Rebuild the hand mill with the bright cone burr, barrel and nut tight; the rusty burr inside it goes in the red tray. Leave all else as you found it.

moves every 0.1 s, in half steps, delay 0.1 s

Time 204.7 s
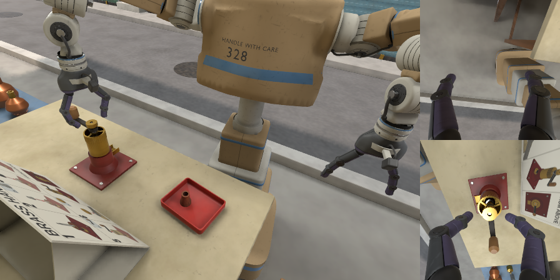C538 R421594391500600500433500426061t500460645i500537646e420512443 L597604349500600500406500534126t500575646i500426647e642507367

R505448509t500502501e514462507
R509448518e511464514
R509454527500500500500e507468521
R509462527e507470521
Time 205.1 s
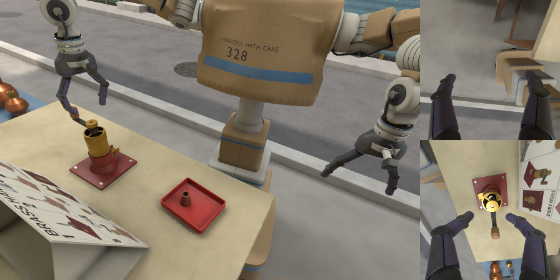C538 R422584393500600500433500426060t500461646i500538646e422505446 L598604349500600500406500534126t500575646i500426647e642506367

R509472522
R506486514
hold
R501496503
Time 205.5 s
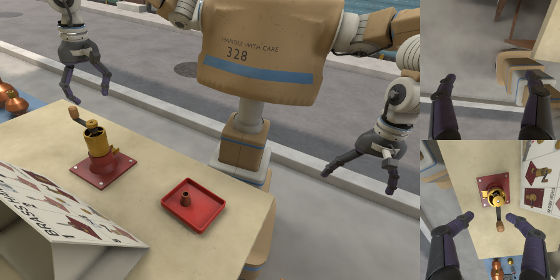C538 R423579397500600500433500426060t500462646i500538646e422501450 L598604349500600500406500534126t500575646i500426647e642506367

hold
hold
hold
hold
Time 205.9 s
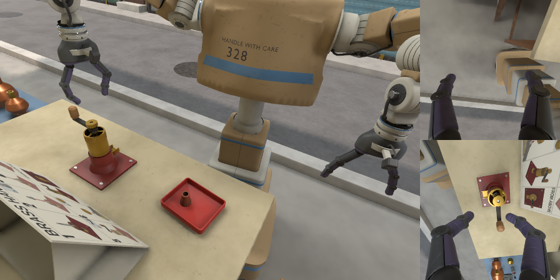C538 R423579397500600500433500426060t500462646i500538646e422501450 L597604349500600500406500534126t500575646i500426647e642506367

hold
hold
hold
hold
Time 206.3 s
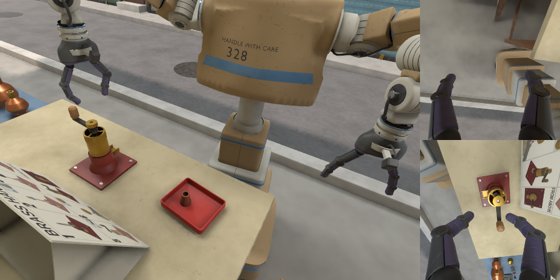C538 R423579397500600500433500426060t500462646i500538646e422501450 L597604349500600500406500534126t500575646i500426647e642506367

done
